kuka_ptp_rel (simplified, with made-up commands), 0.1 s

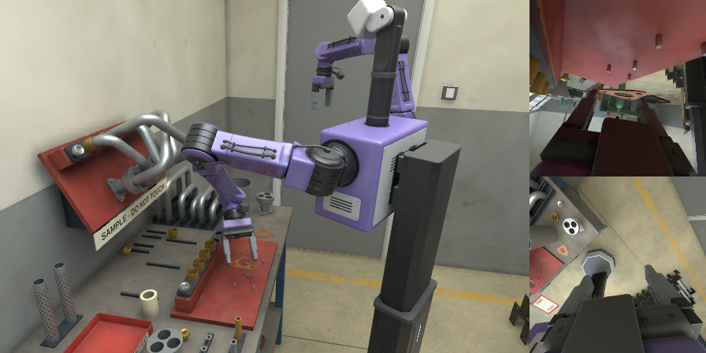R joints 169 2 -19 90 30 -94 9, 468 -379 1267, 0 0 -100, 0 -100 0, 94. L joints 106 35 36 109 -32 -106 56, 297 282 898, -63 41 -66, -55 -84 0, 72. Torso joints 818. Base. Camera -348 932 1523, 61 -71 -36, -75 -66 2

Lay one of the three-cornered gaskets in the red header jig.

R: PTP_REL {A1 0.02, A2 0.01, A3 -0.05, A4 0.38, A5 -0.19, A6 0.49, A7 -0.27}
L: PTP_REL {A1 -0.97, A2 -0.04, A3 0.38, A4 -0.39, A5 -0.60, A6 0.20, A7 0.17}
L: GRIP(61.9)
SET_torso({t1 2.2})
